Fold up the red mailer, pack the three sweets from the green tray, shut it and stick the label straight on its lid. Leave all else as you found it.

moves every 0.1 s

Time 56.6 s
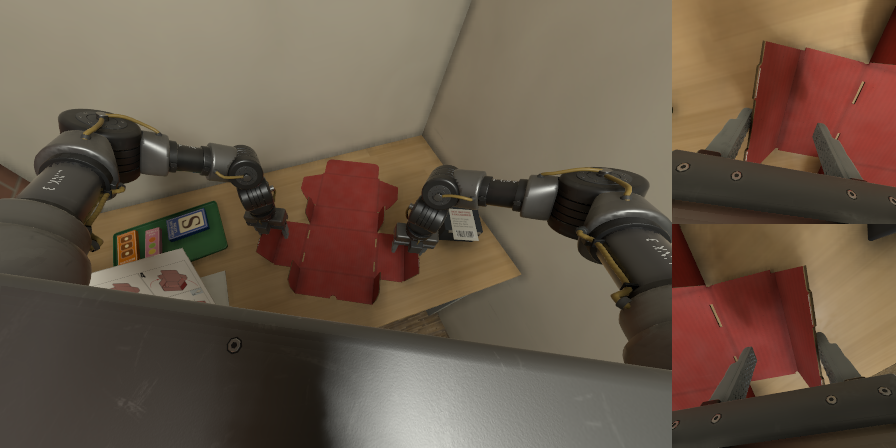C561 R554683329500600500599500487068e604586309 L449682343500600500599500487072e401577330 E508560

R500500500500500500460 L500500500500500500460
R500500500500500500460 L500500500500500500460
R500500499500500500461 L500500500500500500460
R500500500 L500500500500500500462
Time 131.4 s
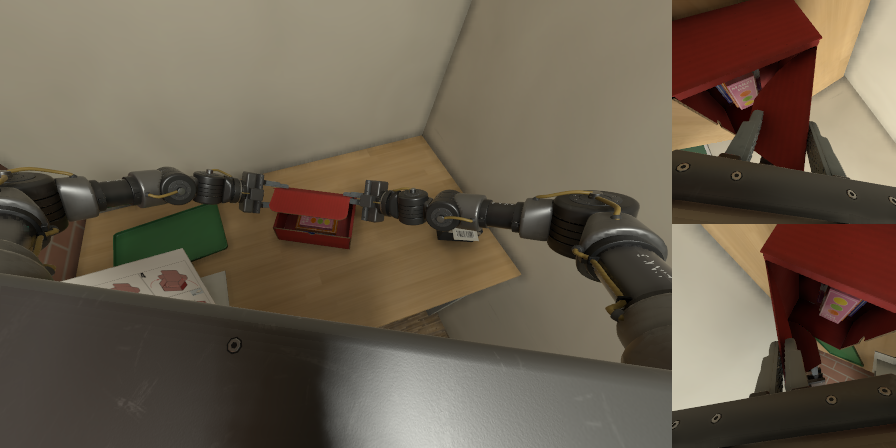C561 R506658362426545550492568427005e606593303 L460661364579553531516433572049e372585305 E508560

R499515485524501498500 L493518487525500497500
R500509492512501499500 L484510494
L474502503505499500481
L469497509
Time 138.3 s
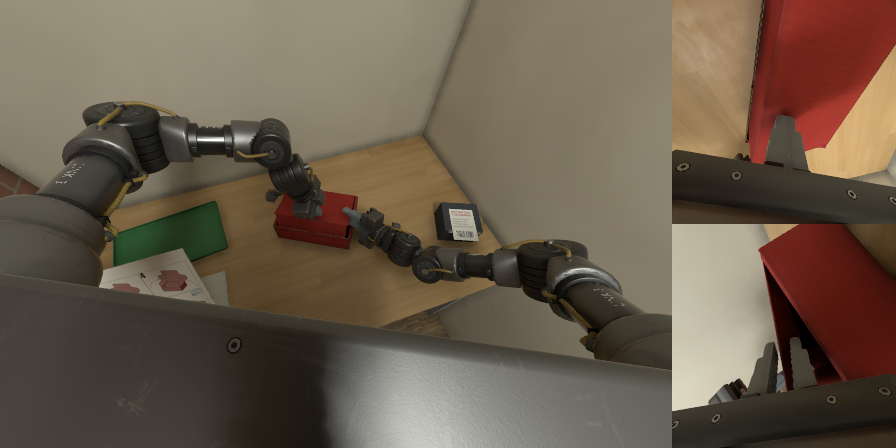C561 R505667355428522566497594465016e600613290 L486662351524596513515483597000e412576334 E508560

R501498499500500501500
R507496495 L500502499
R514493488e517493496 L500503499500500501500
R525490478e529490491 L500504499
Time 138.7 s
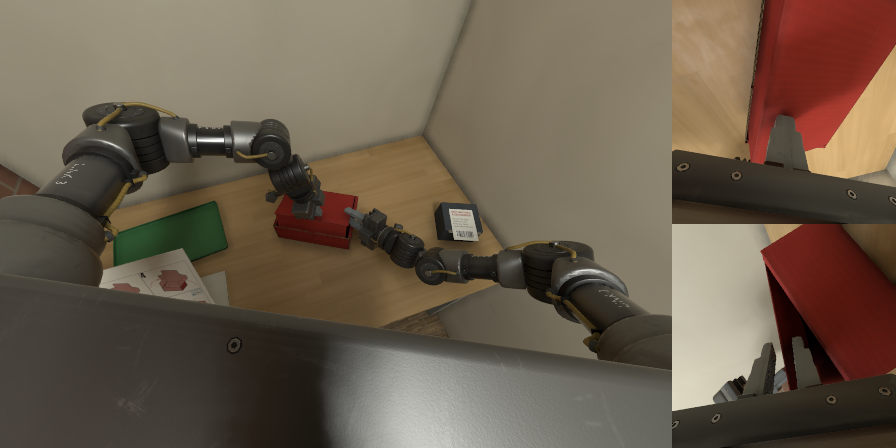C561 R507667354428522566496593465021e604612289 L486662351524596514515482597000e412576334 E508560

R532489474499502500507e535488487 L500505498
R536494481491509497500 L499511496
R535500495482518494500 L499517495
R535503503478523492500 L499521494e501512496
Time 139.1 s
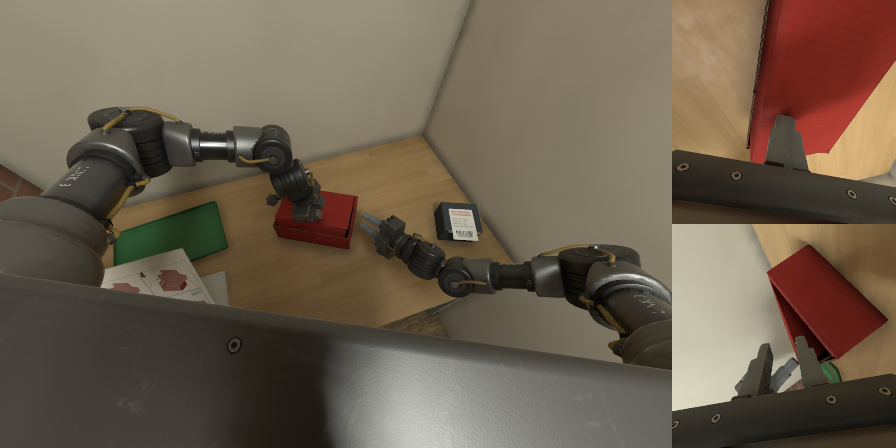C561 R521664347437533571495589455028e616607286 L486666350523596514515483597000e412579334 E508560

R537505502481522492500 L499519496e501509497
R547506493493517492500 L499516497
R557506484505512492500 L500513498
R563507477513509492500e523510460 L500509498
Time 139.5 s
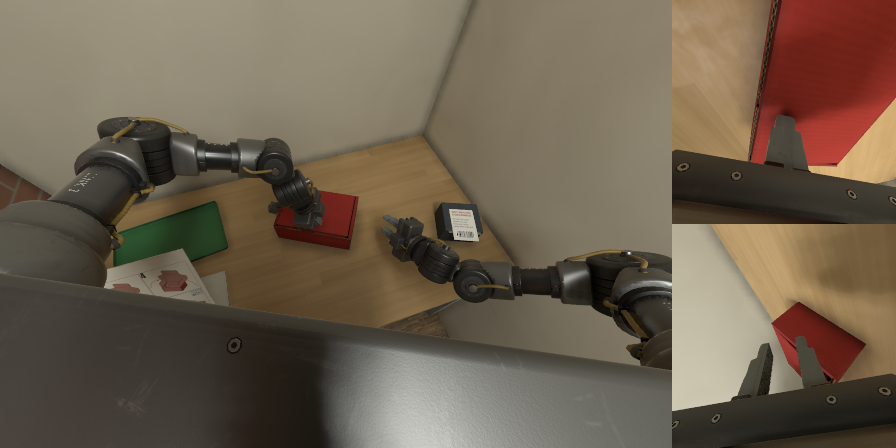C561 R539666344460547578492583445028e624605279 L486673348523596514515483597000e413582332 E508560

R563506477515508492500 L501506498
R564507478515507491500 L500505499
R563506480513507492500
R565506484509505495500e521492470 L499495500
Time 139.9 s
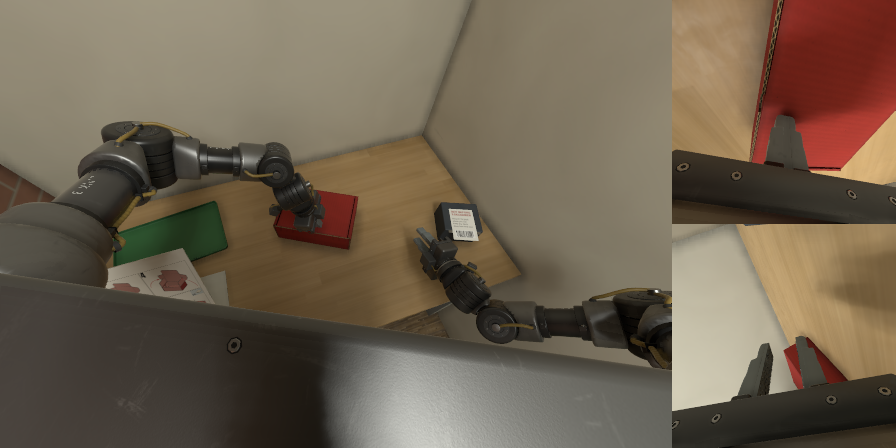C561 R564668336473535589497593462028e632608264 L486674348523596514515483597000e413584332 E508560

R566506489e525481478 L496485502
R566506493e526475482 L481478515498500500500
R564506493e523477482 L463478529495500501500
R555505494e517481485 L450479538493500501500
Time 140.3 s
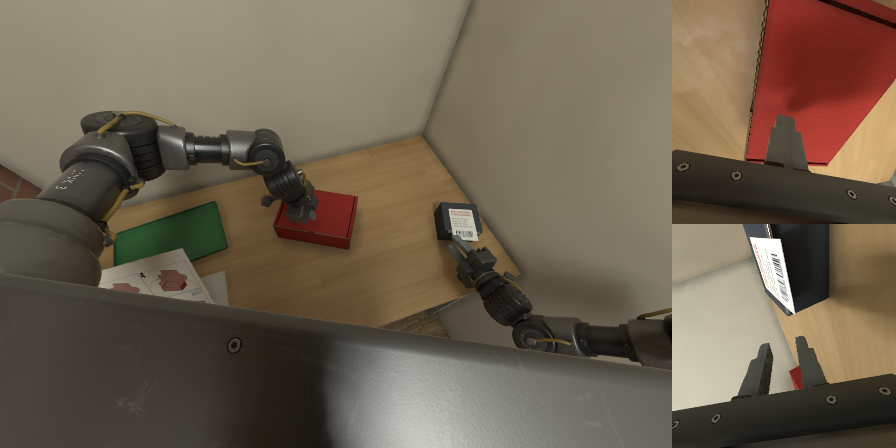C561 R589671333475532591497594466028e641600256 L479668353522597511515485598000e407578332 E508560

R544504495 L447479539492500501500
R524502497 L448479538493500501500
R510501498 L450479537493500501500
L457483532494500501500
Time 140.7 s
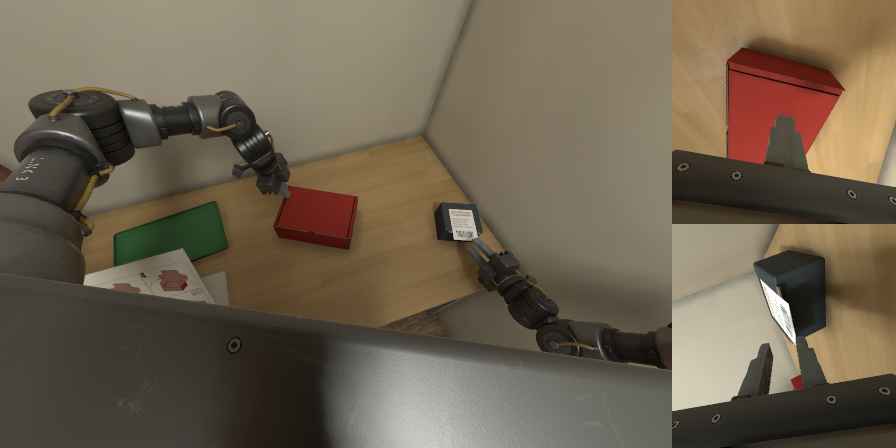C561 R601672331475532591497594466028e645596252 L459660368521598501515495599000e400569332 E508560

L466487525496500501500
L481492515498500501500
hold
L500499500
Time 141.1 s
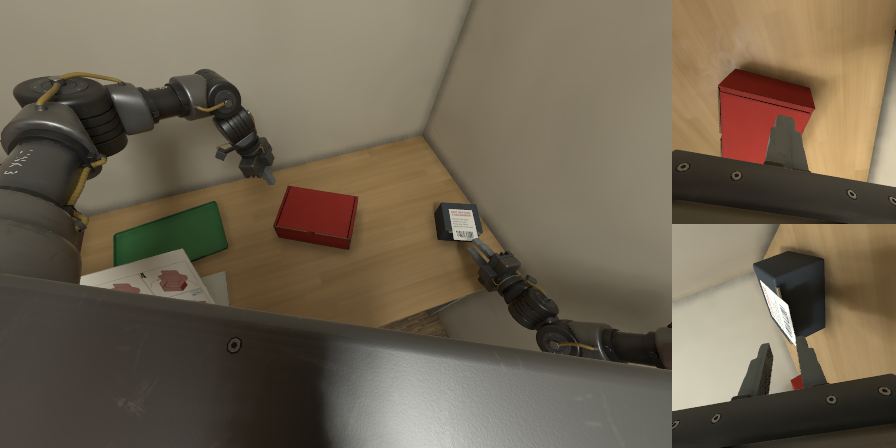C561 R602672331475533591497594466028e645596252 L450656375521598497515500599000e400565332 E508560

hold
hold
hold
hold
L499501500
